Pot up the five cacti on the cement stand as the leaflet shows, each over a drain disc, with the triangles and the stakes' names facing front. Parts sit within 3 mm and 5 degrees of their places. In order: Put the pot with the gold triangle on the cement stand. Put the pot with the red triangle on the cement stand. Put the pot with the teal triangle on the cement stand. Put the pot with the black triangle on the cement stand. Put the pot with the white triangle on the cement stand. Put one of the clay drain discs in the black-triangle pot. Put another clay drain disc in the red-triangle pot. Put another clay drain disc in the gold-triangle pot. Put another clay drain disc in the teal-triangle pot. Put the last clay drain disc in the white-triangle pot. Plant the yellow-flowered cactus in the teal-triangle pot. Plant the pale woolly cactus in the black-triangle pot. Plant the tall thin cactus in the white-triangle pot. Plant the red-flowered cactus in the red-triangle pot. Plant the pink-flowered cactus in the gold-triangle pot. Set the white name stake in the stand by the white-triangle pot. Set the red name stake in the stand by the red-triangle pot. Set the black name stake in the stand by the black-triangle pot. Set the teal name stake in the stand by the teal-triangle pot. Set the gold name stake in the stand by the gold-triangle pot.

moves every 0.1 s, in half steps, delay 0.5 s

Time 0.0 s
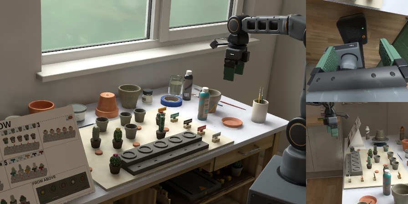C521 R582627674499600500549500587094e636570609

hold
B502500504
B506500515
B513500530
R498500500 B519501544
B524501555
R498500498 B528502564
B531502570
B532502573
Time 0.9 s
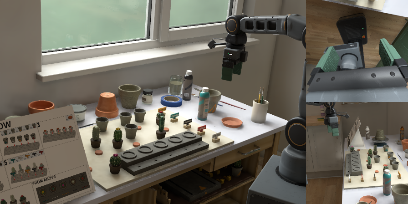C521 R577627673499600500545500589094e633570610

B532502572
R500500500 B531502569
B528502563
B524501553
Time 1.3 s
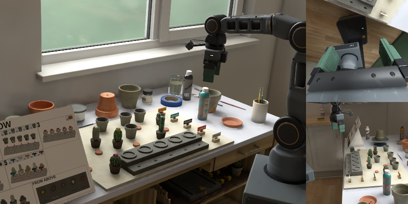C521 R554627662499600500527500596094e621570611

B518501540
B513501528
B506500514
R502500502 B503500499
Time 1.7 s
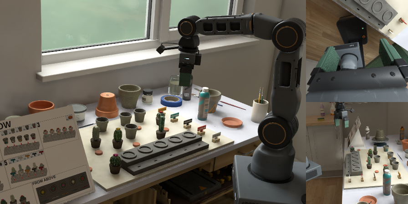C521 R530627645500600500507500600094e607570609

B503500487
R500500502 B505500476
B508500466
B510500456
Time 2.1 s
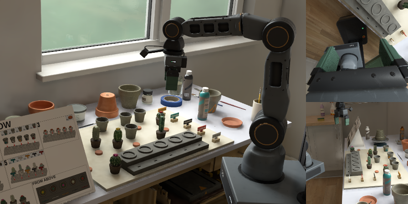C521 R521627637500600500498500600094e601570608

R500500502 B513500447
B515499439
B516499432
B517499427
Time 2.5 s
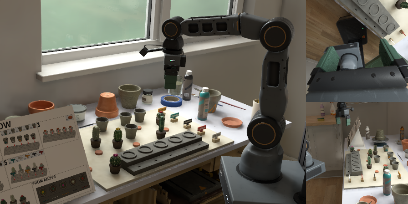C521 R521627643499600500504500600094e599570609

B519499424
B520499420
B520499418
B520499418
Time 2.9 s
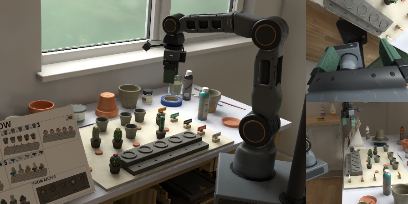C521 R523627661499600500521500598094e593570613

B519499420
B518499424
B517499429
B516499435
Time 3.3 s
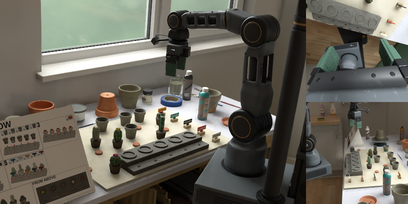C521 R530627682499600500543500590094e587570620

B514499444
B512499452
B509499462
B507500473
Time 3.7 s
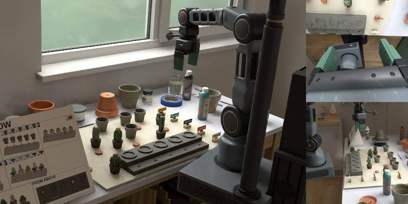C521 R541627701499600500563500578094e583570627

B504500485
R498500500
hold
hold
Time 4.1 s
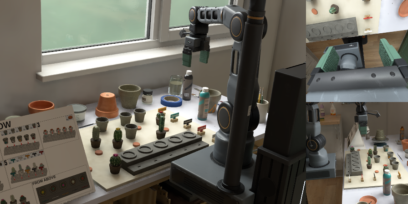C521 R551627712499600500574500568094e581570633

hold
hold
R496500499500500500474
R480498500500496500500
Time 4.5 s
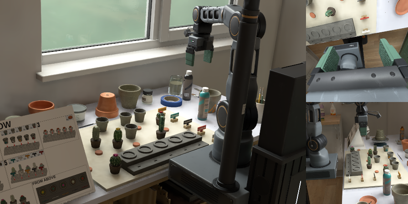C521 R553627714499600500575500566094e581570634

R459494501500492500500
R433496500500488500500
R411502498500482500500
R399508498500476500500
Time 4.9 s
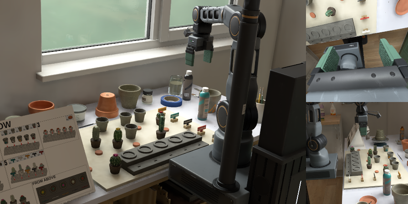C521 R552627713499600500575500566094e581570634

R398512500500474502500
R402516501500472502500
R403520499500472500500
R403524499500470500500
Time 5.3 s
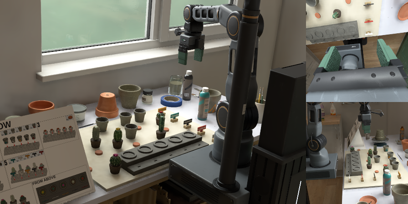C521 R539626713500600500569500572075e578571638

R405528499500470502500
R407534499500470502500
R409538500500470502500
R409544500500470502500
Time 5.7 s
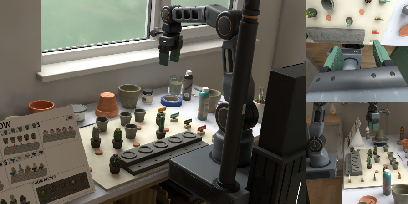C521 R517629712500600500553500585068e569573646

R411548500500472500500
R413554498500474500500
R417558499500476502500
R423564500502480502500
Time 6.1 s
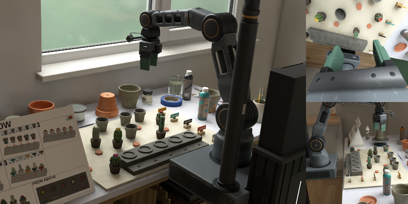C521 R497636712500600500532500595068e558578654

R427572501502482502500
R431580500500484502500
R437586501500486500500
R447590501500490500500
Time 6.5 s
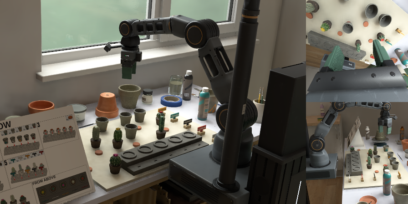C521 R478648711501600499513501599068e544587660

R459594503500492502500
R473594503
R482588501502496500500
R490568500502498500500
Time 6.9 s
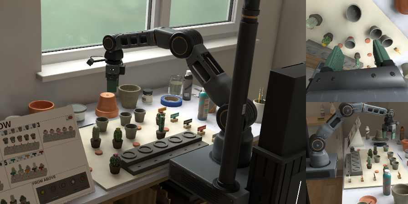C521 R463664711501600500501500600068e532599665

R498546502
R502522502
hold
R500500500
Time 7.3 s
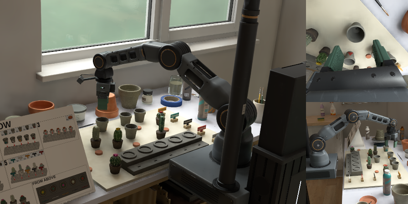C521 R456684710501600500497500600068e524611667

hold
R502502500
R503512496
R505526493
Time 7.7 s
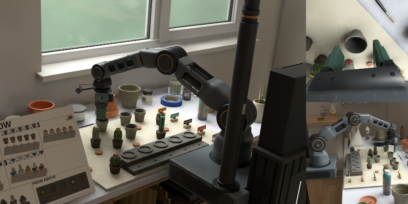C521 R455690711500600500497500600068e523613668

R503534494
R500532498
R500526500
R500518500
R502514500
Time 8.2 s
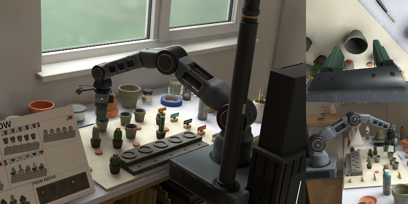C521 R456693710500600500497500600068e523613668

R502510500
hold
hold
R500500500
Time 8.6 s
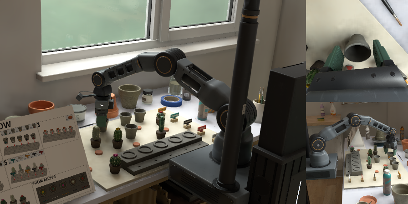C521 R456699710500600500497500600068e522616669

hold
R500500500500500500460
R500500500500500500460
R500500500500500500460
R500500500500500500460
R500500500500500500460
R500500500500500500490
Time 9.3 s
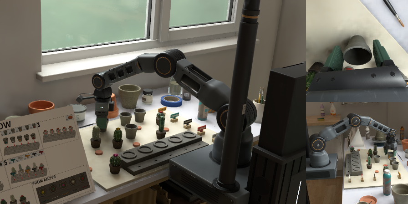C521 R456700710500600500497500600068e522616669

R500496500500500500490
R502478498500500500490
R509454494500502500500
R531438477500508500500
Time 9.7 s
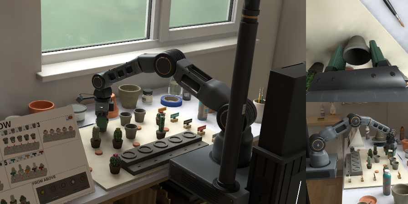C521 R456700710500600500497500600054e522616669

R552434459500516500500
R569442447500526500500
R577456443498532500500
R582472440498536500500
R582480438498538498500
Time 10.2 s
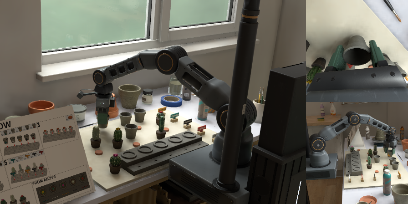C521 R459692708500600500499500600054e525608666

R582488438498540498500
R582494438500542498500
R582498438500542500500
R581502437498540500500
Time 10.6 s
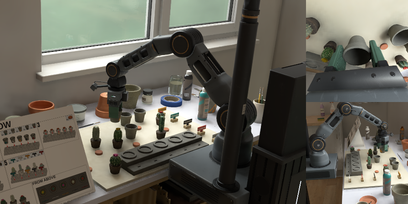C521 R475682696499600500522500598054e538590658

R582504438498540500500
R582506438500538498500
R580508439500532498500
R571514444498524500500
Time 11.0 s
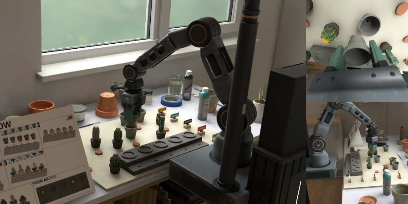C521 R493681683499600500550500587054e551579649

R550520462498516500500
R526524480
R509516494
hold
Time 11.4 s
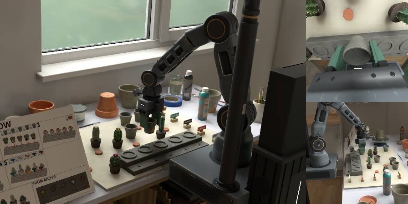C521 R511682669500600500572500570054e564573640

hold
R498500500
hold
R501504504500502500500
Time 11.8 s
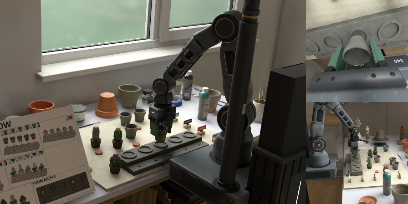C521 R518687664500600500576500564054e567572639

R503508509
R501512506
R500516502
R500516500
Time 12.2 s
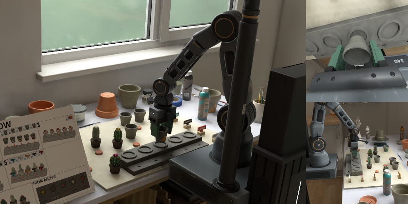C521 R518687664500600500576500564054e567572639

R500514500
R500510500
R500506500
hold
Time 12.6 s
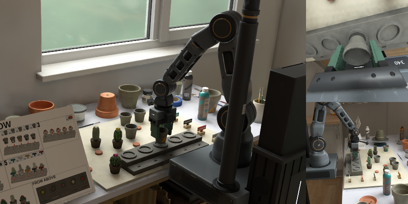C521 R518689665500600500577500564054e564573640

hold
R500502500500500500510
hold
hold
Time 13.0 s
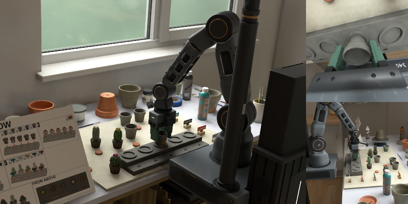C521 R518692665500600500577500564054e562573641

hold
hold
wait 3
R500478500500500500504
R500458502500502500500
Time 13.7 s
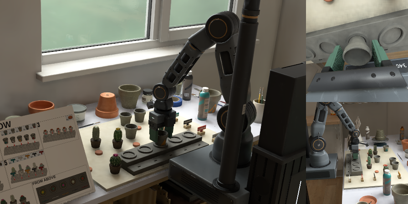C521 R518692665500600500577500564064e562574641

R492454509500512500500
R482464519500526500500
R470476529500546500500
R465486536500562500500
R465494538500570498500
R467496535500572498500
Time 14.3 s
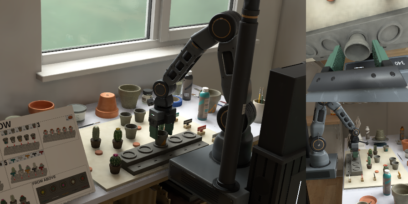C521 R518687665500600500577500563064e566572639

R470498531502570500500
R472498530502570500500
R472498530500572500500
R473500528500570500500
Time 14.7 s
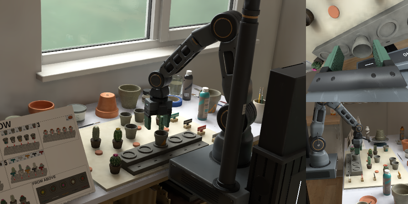C521 R513681671500600500593500536068e565573640

R473502528502570500500
R470502529502572500500
R470504529502570500500
R470506531500570500500
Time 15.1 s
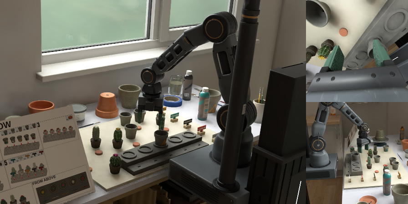C521 R505681679500600500597500476068e558575646

R470510533500572500500
R467516535502570500500
R465526534502566500500
R467534535502556500500
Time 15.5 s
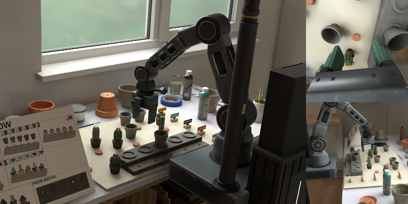C521 R499681685500600500571500430068e553578650

R477538524500536502500
R490534512500516502500
R497520504
R500506500502500500500
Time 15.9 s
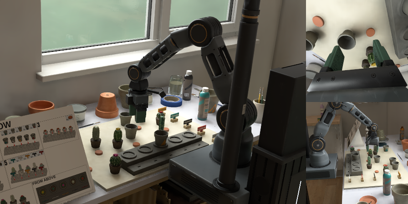C521 R492684692501600500526500404068e546584655

hold
hold
R502508502
R501518504
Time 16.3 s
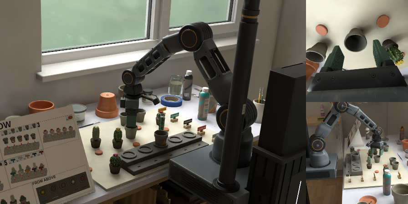C521 R488691696500600499503499400068e541588659

R502526502
R502530502
R502526500
R500520500
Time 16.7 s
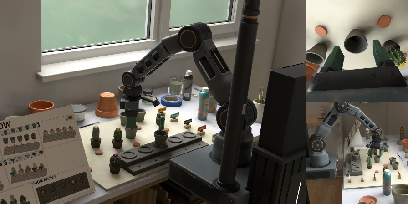C521 R488692696500600500503500400068e541588659

R500514500
R500510500
hold
hold
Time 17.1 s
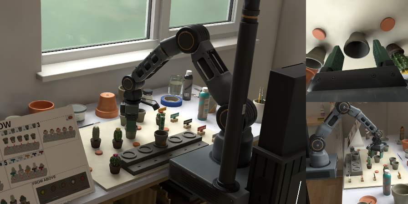C521 R488698697500600500503500400068e539591661

hold
R500500500500500500460
R500500500500500500460
R500500500500500500460
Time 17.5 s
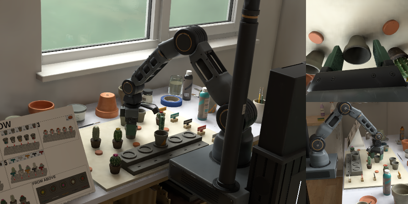C521 R488700697500600500503500400068e538592662

hold
R500500500500500500460
R500500500500500500460
R500500500500500500490
R500500500500500500490
R500488500500500500490
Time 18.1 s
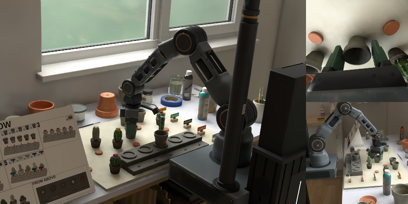C521 R488700697500600500503500400054e538592662

R500466500
R508442499500492500500
R523420498500482500500
R537414497498468500500
R549422497498454500500
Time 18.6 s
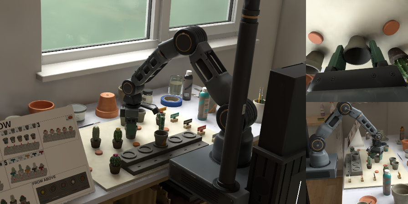C521 R488700697500600500503500400054e538591662

R554438496500444500500
R556452494500434498500
R554466496498430498500
R552476495498428500500
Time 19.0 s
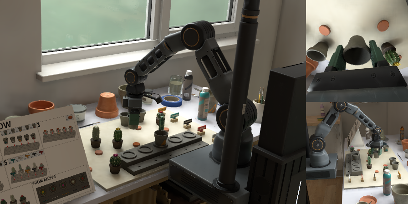C521 R492684696500600500517500401054e547583656

R550482495500428500500
R550486495500428500500
R547492496498428500500
R545496496500428500500
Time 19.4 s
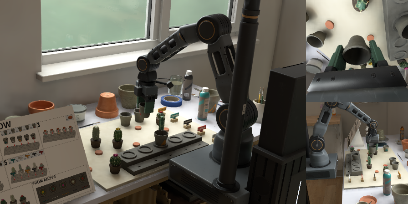C521 R503674695500600500555500416054e556578652

R545498496500430498500
R545500496500430498500
R545504496498428500500
R550506495500428500500
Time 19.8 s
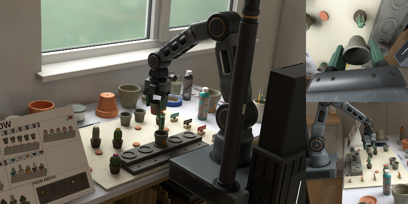C521 R515670695499600499593500463054e566573646

R552508495500428500500
R552510495500428500500
R552516495500428500500
R558524494500430500500
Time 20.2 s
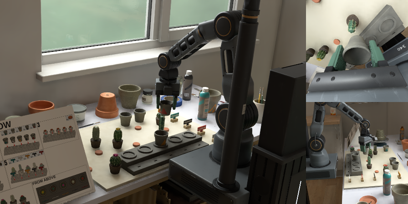C521 R523670694500600500600500508054e570572643

R558536494500436500500
R554548494500446498500
R540552495500462498500
R521546498500482500500
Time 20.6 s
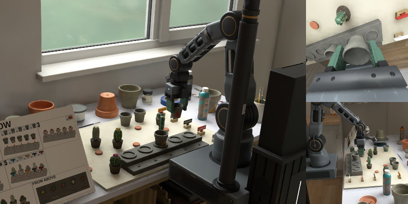C521 R536673693499600500577501564054e576571639

R506532499500494500500
hold
R500502500
hold
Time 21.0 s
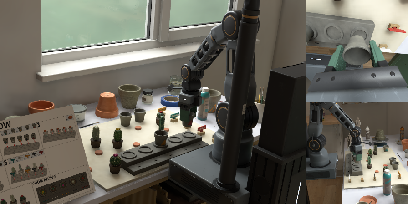C521 R547683692500600500546500589054e576571641

hold
R502502502
R502506502
R502512502
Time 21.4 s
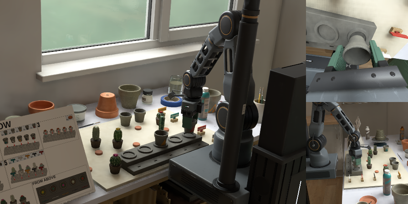C521 R548687692500600500544500590054e574572645

R500516500
R500514500
R500512500
R500508500
R500506500
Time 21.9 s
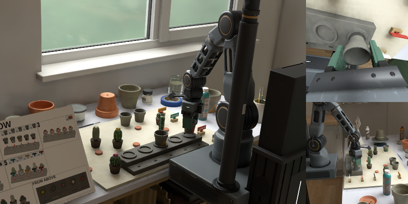C521 R548689692500600500544500590054e574572646

hold
hold
R500502500500500500511
hold
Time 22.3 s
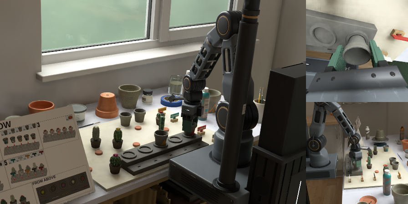C521 R548691692500600500544500590054e572573649

hold
hold
hold
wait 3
R500480500500500500503
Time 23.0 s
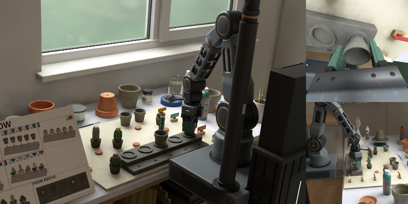C521 R548691692500600500544500590055e572573649

R498460500
R486452499
R466456498500496500500
R438468497500490502500
R413476496502484502500
